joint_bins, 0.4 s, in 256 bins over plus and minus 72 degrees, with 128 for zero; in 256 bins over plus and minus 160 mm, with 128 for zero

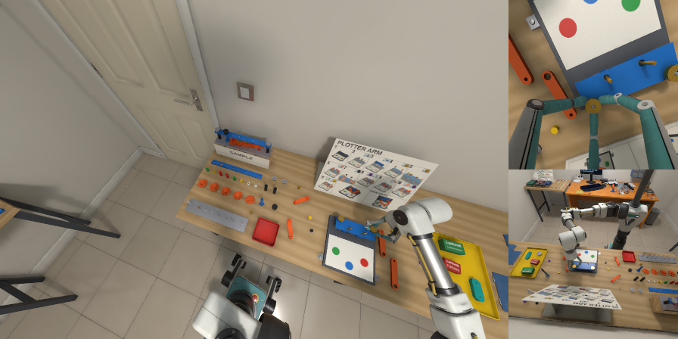R joints 105 62 -79 102 93 -103 -5, 629 -389 858, -1 0 -100, 71 71 -1, 21, tips 0 -17 198, 15 8 199, -14 9 198. Torso joints 179. Base. Camera 243 21 1677, 43 24 -87, 47 -88 -1

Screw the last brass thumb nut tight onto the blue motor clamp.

129 128 127 127 129 129 204 9 128 128 128 128 129 128 127 127 129 127 128 128 128
